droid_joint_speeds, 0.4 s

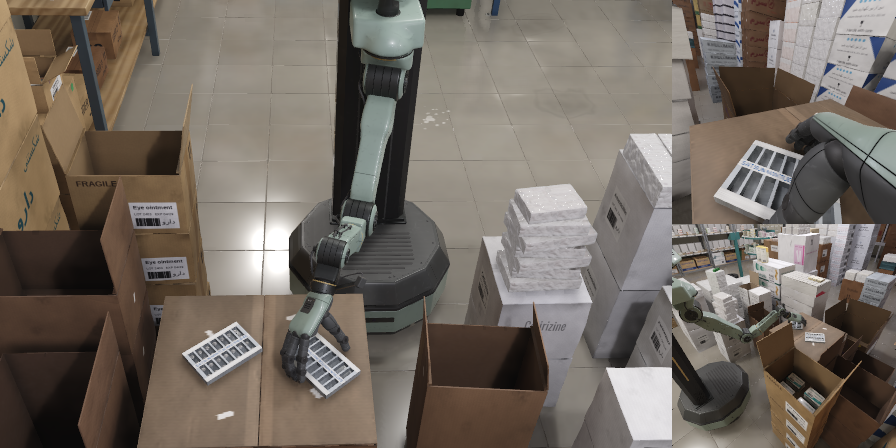R joints 17 38 83 -3 -74 41, 824 -197 583, 38 25 -89, 64 -77 6, 115, tips 19 -18 145, 27 131 146, 5 131 147, -16 132 142. Torso joints 211. Camera 1915 -251 1961, -76 5 -65, 4 100 3

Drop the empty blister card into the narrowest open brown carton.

[0.00, 0.00, 0.00, 0.00, 0.00, 0.00, 0.09, 0.000, 0.026, 0.009, 0.000, -0.021, 0.006, 0.000, -0.025, 0.005, 0.000, -0.023, 0.006, 0.000]
